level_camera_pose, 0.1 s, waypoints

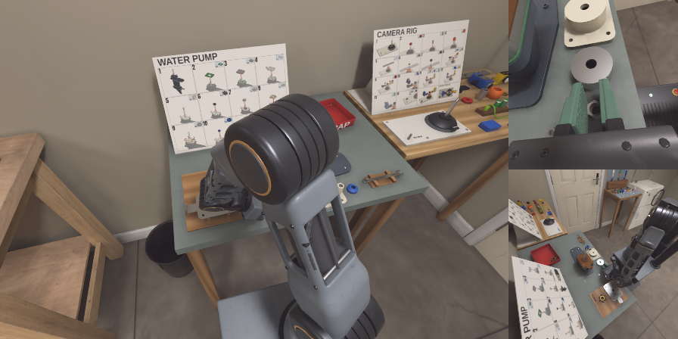R 63 565 378, 83 50 22, 26 -1 -97, 17. Base. Head -14 49. Camera 590, 0 75 66, 100 0 0
R516641344583550522526499403017 B500500500 E500500

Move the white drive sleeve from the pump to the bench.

R516641345584550522526499403034 E501499
